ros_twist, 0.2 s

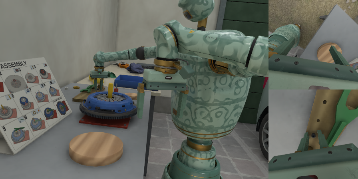R 490 -560 36, 0 1 -100, 98 21 0, 28. L 376 364 190, 1 1 -100, 100 3 1, 110. Base. Camera 589 902 386, -23 -95 -23, -97 22 9

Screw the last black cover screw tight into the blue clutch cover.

right_twist: {linear: {x: 0.002, y: 0.001, z: -0.003}, angular: {x: 0.00, y: 0.00, z: 0.00}}
right_gripper: {position: 0.000}
left_twist: {linear: {x: 0.000, y: 0.000, z: 0.000}, angular: {x: 0.00, y: 0.00, z: 0.00}}
left_gripper: {position: 0.110}
cmd_vel: {linear: {x: 0.000, y: 0.000}, angular: {z: 0.00}}
